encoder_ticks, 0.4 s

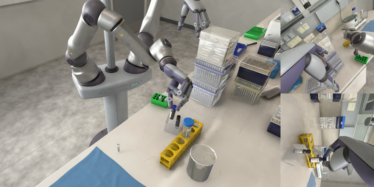R joints -33 44 103 -117 58 73, 646 -12 128, 53 -63 -57, 84 50 22, 0, tips 16 38 136, 23 62 138, 6 32 86, -11 28 71. L joints -33 -12 114 -43 54 49, 392 227 273, 9 -9 -99, -99 -7 -8, 106, tips 17 12 136, 28 -115 137, 5 -116 138, -18 -116 134. Camera 1067 -378 596, -70 38 -61, 47 88 1
1668,2548,3222,719,2710,2882,0,16,38,136,23,62,138,6,32,86,-11,28,71,1675,1910,3350,1563,2667,2609,106,17,12,136,28,-115,137,5,-116,138,-18,-116,134

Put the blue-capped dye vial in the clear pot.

1671,2567,3210,708,2712,2893,0,18,48,133,22,51,134,5,32,80,-11,28,71,1675,1910,3350,1564,2667,2607,106,17,12,136,28,-115,137,5,-116,138,-18,-116,134
